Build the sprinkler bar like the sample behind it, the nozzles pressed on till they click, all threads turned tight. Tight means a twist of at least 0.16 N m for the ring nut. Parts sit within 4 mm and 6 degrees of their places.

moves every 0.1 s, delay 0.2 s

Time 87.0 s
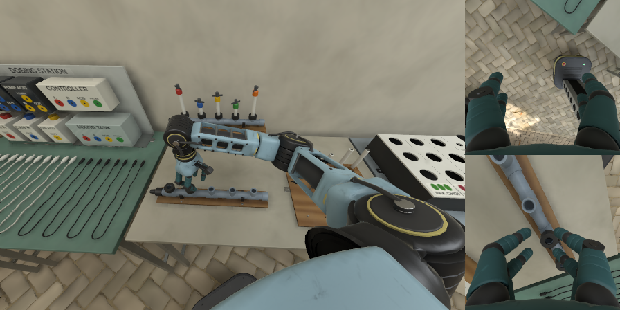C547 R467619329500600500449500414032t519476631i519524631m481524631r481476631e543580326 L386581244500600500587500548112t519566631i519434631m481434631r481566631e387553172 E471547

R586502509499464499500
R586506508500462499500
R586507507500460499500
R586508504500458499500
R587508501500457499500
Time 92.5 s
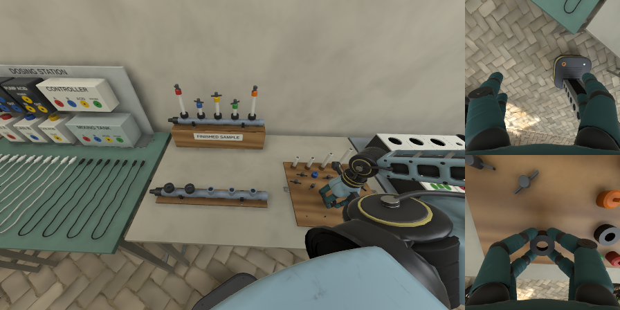C547 R589635319500600500600500507012t519486630i519514630m481514630r481485630e615531266 L385581244500600500588500548112t519566631i519434631m481434631r481566631e386553173 E471547

R421484528500456501500
R420484526500453501500
R419484523500451501500
R417484518501448501500
R416484513501447501500
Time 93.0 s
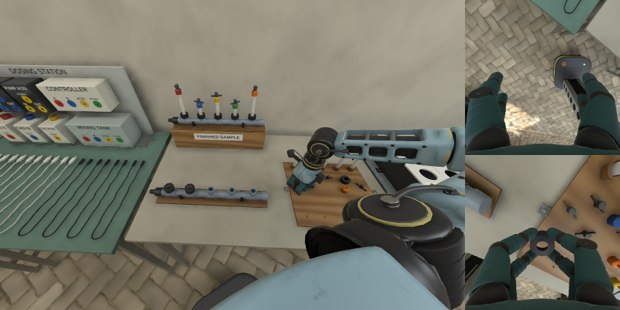C547 R559628329501600499580500560012t519486630i519514630m481514630r481485630e614540283 L385581244500600500588500548112t519566631i519434631m481434631r481566631e386553173 E471547

R416483506501447501500
R415483500500448501500e449546558
R415483494500449501500e438539555
R415484490500450501500
R416484487501453501500
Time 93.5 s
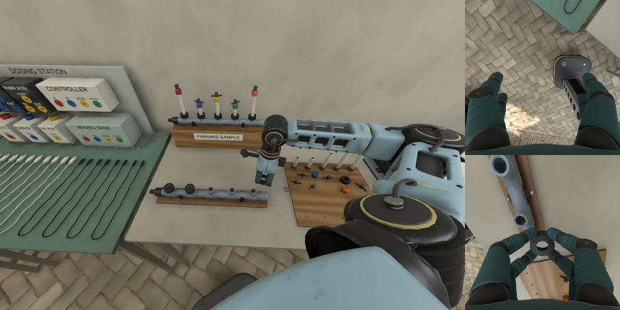C547 R526622334500600500520500598012t519486630i519514630m481514630r481485630e601560308 L385581244500600500588500548112t519566631i519434631m481434631r481566631e386553172 E471547

R417484486501456501500
R422486486501461501500
R430490489500467501500
R445496492500476501500
R461502495500484501500
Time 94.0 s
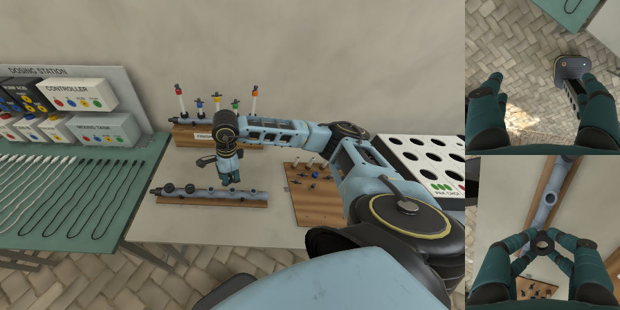C547 R494616329500600500460500592012t519486630i519514630m481514630r481485630e572570325 L385581244500600500588500548112t519566631i519434631m481434631r481566631e387553172 E471547

R478503497
R490503499
hold
hold
hold
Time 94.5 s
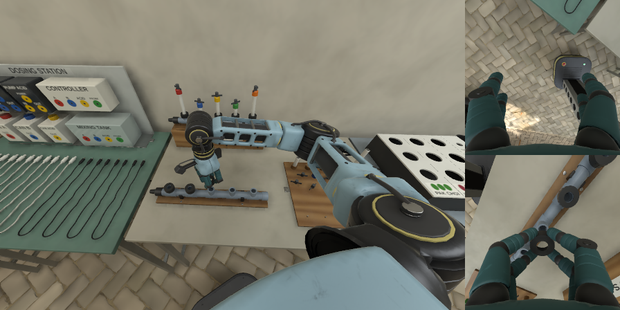C547 R481616328500600500444500583012t519486630i519514630m481514630r481485630e557572328 L385581244500600500588500548112t519566631i519434631m481434631r481566631e387553172 E471547

hold
hold
R502500499
R503500499
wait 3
R501499500
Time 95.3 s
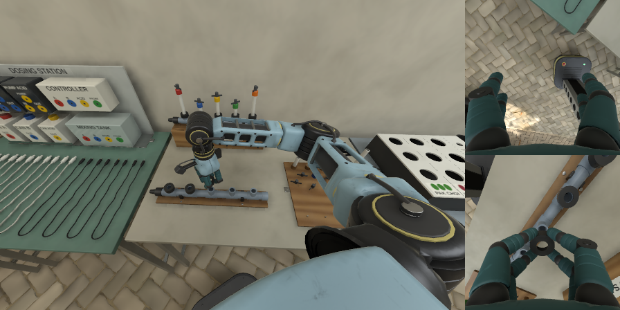C547 R481616328500600500444500583012t519486630i519514630m481514630r481485630e557572328 L385581244500600500587500548112t519566631i519434631m481434631r481566631e387553172 E471547

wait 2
R501505499500498500500
R501511499500495500500
R501519500500491500500
R502525500500489500500
R502524500500490500500
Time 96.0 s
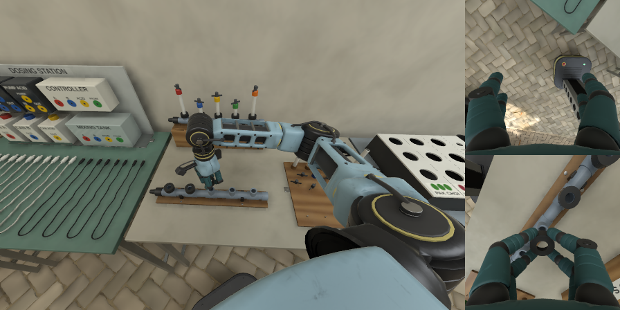C547 R481618328500600500442500581012t519486630i519514630m481514630r481485630e557572328 L385581244500600500587500548112t519566631i519434631m481434631r481566631e387553172 E471547

R502520500500492501500
R501515499500495501500
R501512499
R501509499
R501507499
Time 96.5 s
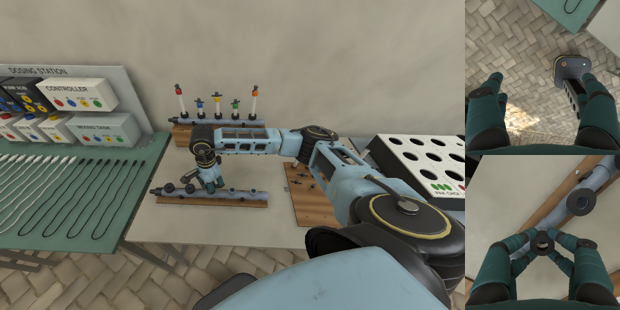C547 R481626328500600499433500574012t519486630i519514630m481514630r481485630e558575327 L385581244500600500588500548112t519566631i519434631m481434631r481566631e387553172 E471547

R501505500
hold
hold
hold
hold
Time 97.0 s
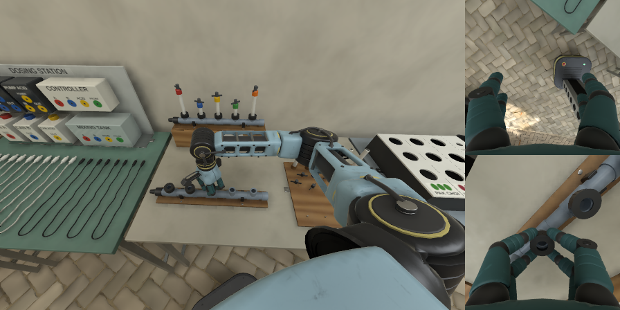C547 R481629328499600500432500573012t519486630i519514630m481514630r481485630e558576327 L385581244500600500587500548112t519566631i519434631m481434631r481566631e387553173 E471547

R502501500500524500500t499512495i501480491m501481491r501520491
R502501500500549500500t499513494i501479490m501480491r501521490
R502501500500569500500i501479490m501480490r501521490
R502501500500578500500m501480490r501521490
R502501500500581500500
R502501499500583500500
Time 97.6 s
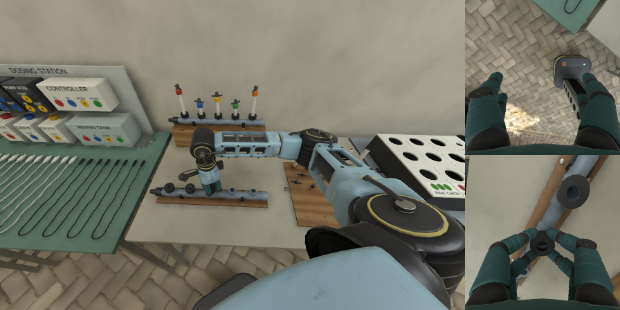C547 R481629328499600500465500594011t519486630i519514630m481514630r481486630e558577327 L385581244500600500587500548112t519566631i519434631m481434631r481566631e387553173 E471547

R501501499500583500500
R501501499500583500500
R501501499500582500500
R501501499500582500500
R501501499500583500500
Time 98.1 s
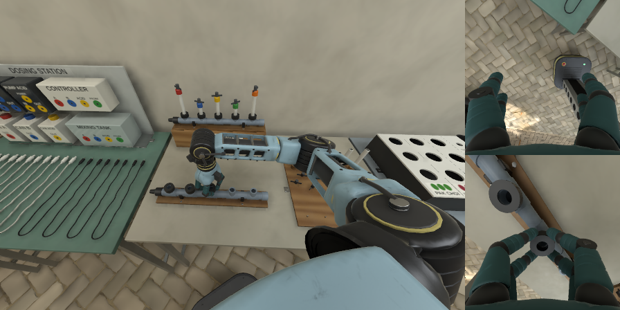C547 R481629328500600500560500580011t519486630i519513630m481514630r481486630e557581325 L385581244500600500588500548112t519566631i519434631m481434631r481566631e387553172 E471547

R501501499500583500500e495517491
R501501499500583500500e496511494
R501501499500583500500
R500501500500583500500e498501500
R500501500500583500500
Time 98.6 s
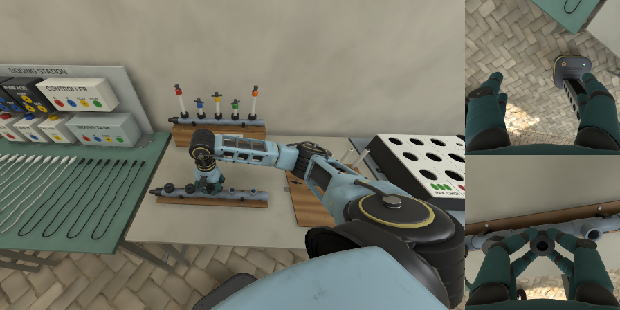C547 R481629328500600501595500470011t519486630i519514630m481514630r481486630e556587322 L385581244500600500587500548112t519566631i519434631m481434631r481566631e387553172 E471547

R500500500500582500500e499499501
R500501500500582500500e500499501
R500501500500583501500
R501501500500579501500t500509496i501484492m501485493r501516493e501498501
R501500500500558500500t500503499i500494498m500495498r500505498
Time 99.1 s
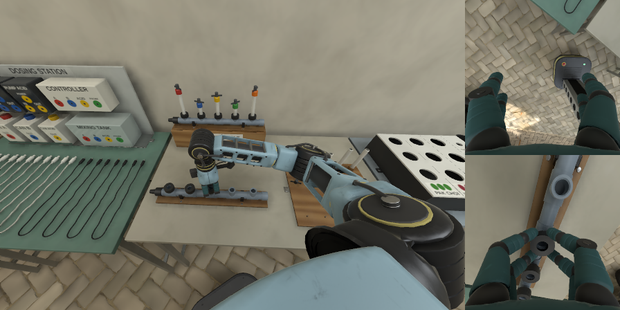C547 R481629328501600500515500401011t519486630i519514630m481514630r481486630e555587322 L385581244500600500587500548112t519566631i519434631m481434631r481566631e387553173 E471547

Rt500499500i500501500m500501500r500499500
Rt500497500i500503500m500503500r500497500
R501501500500505500500t500496500i500505500m500504500r500495500
Rt500492500i500509500m500508500r500492500
R501500500t500492501i500509501m500508501r500493501
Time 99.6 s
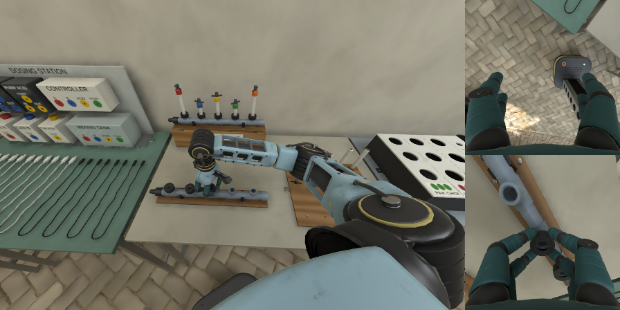C547 R481629328501600500447500415015t519484630i519515630m481516630r481484630e556587323 L385581244500600500588500548112t519566631i519434631m481434631r481566631e387553173 E471547

Rt500496501i500505501m500505501r500496501
hold
hold
hold
R501500500500475501500
R501500499500450501500
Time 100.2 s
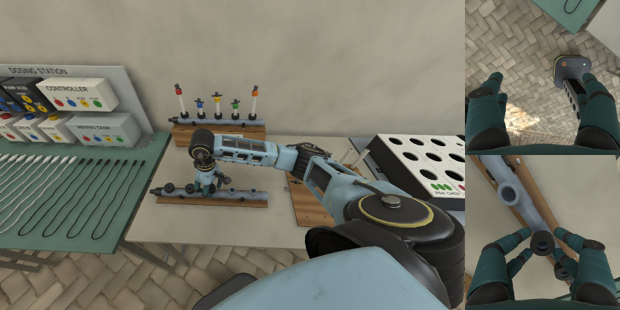C547 R481629328501600500445500417032t519476631i519525631m481524631r481476631e556587322 L385581244500600500588500548112t519566631i519434631m481434631r481566631e387553172 E471547

R501499499500431500500
R501499499500423500500
R501499500500420500500
R501500500500419500500
R501500500500418500500
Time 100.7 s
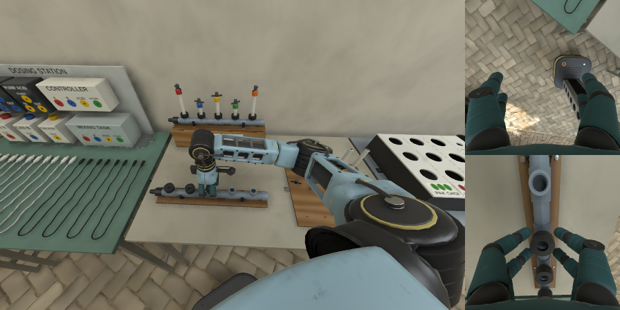C547 R481629328500600500492500400032t519476631i519525631m481524631r481476631e556584324 L385581244500600500587500548112t519566631i519434631m481434631r481566631e387553172 E471547

R501500499500418500500
R501499499500418500500
R501499500500418500500
R501499500500418500500
R502499500500418500500
